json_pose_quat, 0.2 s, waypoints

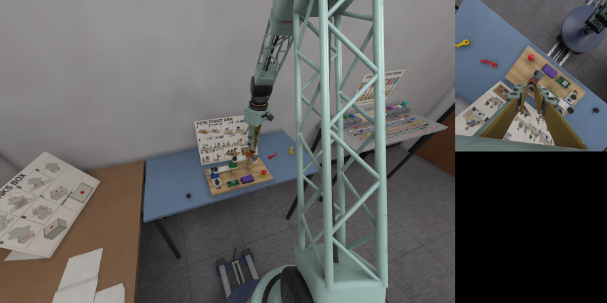R 719 -188 224, 1 0 -100, -50 87 0, 22. Base. Camera 60 184 826, 71 -23 -66, -31 -95 0
{"arm": {"position": [0.719, -0.188, 0.224], "rotation": [0.003, -0.259, 0.966, 0.002], "gripper": 0.022}, "base": [0.000, 0.000, 0.000]}

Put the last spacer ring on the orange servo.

{"arm": {"position": [0.719, -0.188, 0.214], "rotation": [0.000, -0.264, 0.965, 0.002], "gripper": 0.001}}
